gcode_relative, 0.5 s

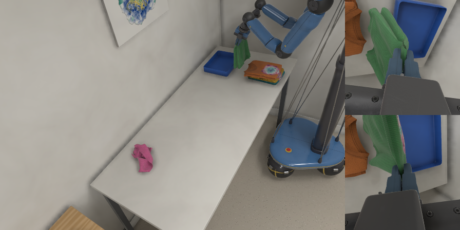R 580 -128 1101, 36 25 -90, 93 1 37, 6. L 579 21 1101, 37 -12 -92, 93 1 37, 7. Base. Camera -90 1655 2086, 49 -55 -68, -83 -53 -16

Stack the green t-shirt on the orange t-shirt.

T1 G91 G1 X5.5 Y-3.1 Z-20.0 A-0.1 B-0.1 C-0.3 S4.4
T2 G91 G1 X6.2 Y-3.4 Z-19.6 A-0.1 B-0.1 C-0.3 S0.1
